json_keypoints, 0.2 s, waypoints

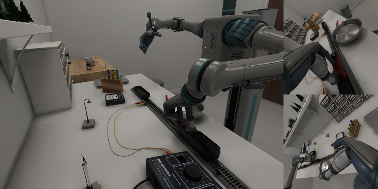R 455 3 282, -31 93 -20, 85 17 -50, 93, tips 15 -10 122, 21 103 119, 4 105 123, -13 105 119, -28 101 98. L 398 471 54, 0 -1 -100, -42 91 -1, 13, tips 15 -10 112, 20 -41 114, 7 -36 87, -9 -32 78, -18 -32 70. Camera 523 945 364, 0 -92 -38, -100 3 -5
{"right": {"points": [492.0, -108.4, 305.7, 406.9, -6.7, 310.3, 502.6, 13.0, 253.3], "thumb": [14.8, -9.7, 122.0], "index": [21.3, 103.4, 119.1], "middle": [3.9, 105.1, 122.9], "ring": [-12.6, 105.4, 119.5], "little": [-28.4, 101.5, 98.4]}, "left": {"points": [397.8, 472.6, 174.0, 391.3, 486.6, 53.9, 405.3, 456.3, 54.2], "thumb": [14.8, -10.2, 112.5], "index": [20.0, -41.0, 113.8], "middle": [6.5, -36.1, 87.0], "ring": [-8.6, -31.6, 78.4], "little": [-18.0, -32.1, 69.9]}}

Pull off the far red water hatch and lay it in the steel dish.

{"right": {"points": [492.3, -108.1, 305.6, 407.2, -6.5, 310.1, 502.8, 13.2, 253.1]}, "left": {"points": [398.3, 472.7, 175.0, 391.6, 486.9, 54.8, 406.0, 455.7, 55.3], "thumb": [15.1, -10.9, 112.8], "index": [20.0, -42.6, 114.9], "middle": [6.5, -36.2, 87.2], "ring": [-8.6, -31.3, 77.4], "little": [-17.3, -31.6, 69.8]}}
